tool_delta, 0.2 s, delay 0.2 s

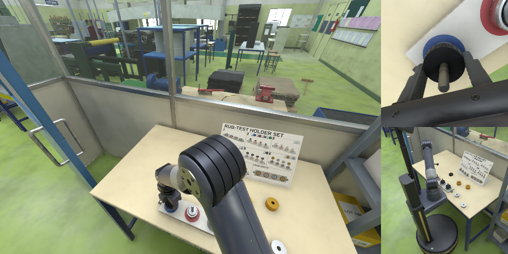R -94 700 322, -1 100 0, 72 0 -69, 56. Base. Camera 753, 0 61 79, 100 0 0

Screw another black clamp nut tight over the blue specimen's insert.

R501501501499501582490 B500500500
